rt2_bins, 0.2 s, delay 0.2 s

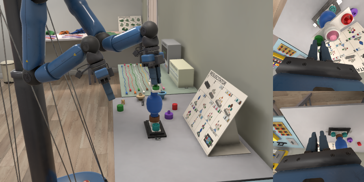R 356 -289 232, 33 -9 -94, -23 96 -17, 12. L 543 -181 262, 12 -13 -98, 70 71 0, 13. Base. Camera 532 -1345 623, -6 94 -33, 100 6 -3

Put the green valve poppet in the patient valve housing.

0 128 128 128 128 128 128 222 128 128 127 128 128 128 232 128 128 128
